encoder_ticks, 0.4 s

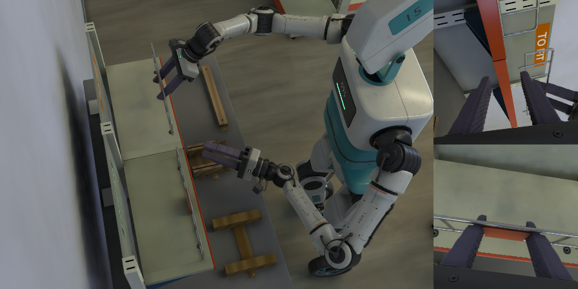R joints 79 25 -55 79 -130 86 33, 694 -155 1101, 61 9 -78, 15 -99 0, 60. L joints 34 39 -70 115 -52 -44 2, 558 44 1016, 91 -41 8, -9 -1 100, 46. Torso joints 391. Base. Camera 637 831 2341, -7 -52 -85, -99 10 2
2946,2334,1428,2943,569,3021,2421,60,2439,2492,1248,3356,1462,1543,2069,46,391,0,0,2048

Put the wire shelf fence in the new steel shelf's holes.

2911,2342,1416,2951,556,2991,2429,50,2439,2492,1248,3355,1461,1544,2070,46,391,0,0,2048
